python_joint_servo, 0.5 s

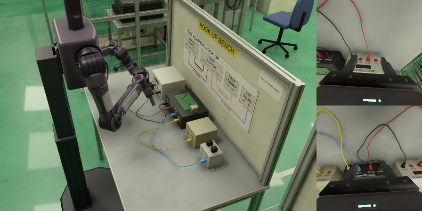R joints 5 9 -39 108 -29 -92 69, 414 -6 148, 31 0 -95, 0 100 0, 70. L joints -19 22 10 121 -61 -64 67, 413 272 148, 43 0 -90, 0 100 0, 70. Torso joints 923. Base. Camera -70 -1375 1237, 29 74 -61, 93 -36 0
right.servo_j([0.087, 0.159, -0.679, 1.880, -0.510, -1.610, 1.206])
right.gripper.move(0.070)
left.servo_j([-0.324, 0.381, 0.173, 2.113, -1.066, -1.121, 1.167])
left.gripper.move(0.070)
torso.move(0.923)
base.move(0.000, 0.000, 0.000)

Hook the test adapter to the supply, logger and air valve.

finish()
